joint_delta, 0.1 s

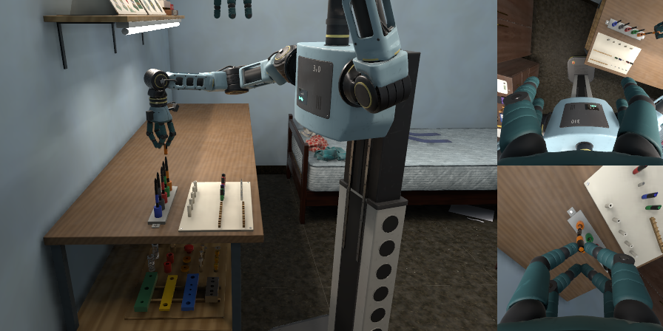R joints 47 63 -42 90 -109 97 71, 487 -406 192, 0 0 -100, -60 80 0, 6, tips 18 -9 131, 19 13 131, -19 8 131, -19 -4 130. L joints 162 6 -120 67 -19 107 -37, 348 17 620, 0 0 -100, 0 -100 0, 112, tips 19 66 131, 19 -66 131, -19 -66 131, -19 66 131. Torso joints 787. Base. Camera 635 983 614, -30 -89 -35, -95 32 0

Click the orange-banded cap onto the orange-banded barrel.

R506490502468516508479494t500515493i500476487m500478488r500522487 L499500500499500500500500
